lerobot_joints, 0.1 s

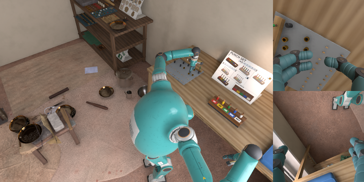R joints 121 120 -97 132 -71 93 124, 277 -403 239, 0 0 -100, 0 100 0, 126, tips 0 -75 146, 12 74 147, -12 74 147. L joints 31 79 -8 90 -105 96 -118, 440 535 112, 9 6 -99, -62 -78 -10, 21, tips 0 19 130, 12 -18 131, -12 -19 131. Torso joints 471. Base. Camera -319 -656 1306, 13 65 -75, 98 -19 0
{"right_j1.pos": 120.8, "right_j2.pos": 120.4, "right_j3.pos": -96.8, "right_j4.pos": 131.5, "right_j5.pos": -70.7, "right_j6.pos": 92.9, "right_j7.pos": 124.5, "right_grip.pos": 100, "right_thumb_x.pos": 0.0, "right_thumb_y.pos": -74.9, "right_thumb_z.pos": 145.6, "right_index_x.pos": 11.5, "right_index_y.pos": 73.6, "right_index_z.pos": 146.7, "right_middle_x.pos": -11.5, "right_middle_y.pos": 73.6, "right_middle_z.pos": 146.7, "left_j1.pos": 31.1, "left_j2.pos": 78.8, "left_j3.pos": -8.1, "left_j4.pos": 89.9, "left_j5.pos": -104.7, "left_j6.pos": 96.0, "left_j7.pos": -118.4, "left_grip.pos": 17, "left_thumb_x.pos": 0.0, "left_thumb_y.pos": 19.4, "left_thumb_z.pos": 129.7, "left_index_x.pos": 11.5, "left_index_y.pos": -18.5, "left_index_z.pos": 131.1, "left_middle_x.pos": -11.5, "left_middle_y.pos": -18.9, "left_middle_z.pos": 131.1, "t1.pos": 470.6, "forward.pos": 0.0, "left.pos": 0.0, "turn_left.pos": 0.0}

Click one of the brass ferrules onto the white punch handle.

{"right_j1.pos": 120.7, "right_j2.pos": 120.4, "right_j3.pos": -96.9, "right_j4.pos": 131.5, "right_j5.pos": -70.7, "right_j6.pos": 92.9, "right_j7.pos": 124.5, "right_grip.pos": 100, "right_thumb_x.pos": 0.0, "right_thumb_y.pos": -74.9, "right_thumb_z.pos": 145.6, "right_index_x.pos": 11.5, "right_index_y.pos": 73.6, "right_index_z.pos": 146.8, "right_middle_x.pos": -11.5, "right_middle_y.pos": 73.6, "right_middle_z.pos": 146.8, "left_j1.pos": 31.1, "left_j2.pos": 79.5, "left_j3.pos": -8.9, "left_j4.pos": 88.3, "left_j5.pos": -105.2, "left_j6.pos": 96.0, "left_j7.pos": -120.5, "left_grip.pos": 17, "left_thumb_x.pos": 0.0, "left_thumb_y.pos": 19.3, "left_thumb_z.pos": 129.8, "left_index_x.pos": 11.5, "left_index_y.pos": -18.4, "left_index_z.pos": 131.2, "left_middle_x.pos": -11.5, "left_middle_y.pos": -18.8, "left_middle_z.pos": 131.1, "t1.pos": 470.7, "forward.pos": 0.0, "left.pos": -0.2, "turn_left.pos": 0.0}
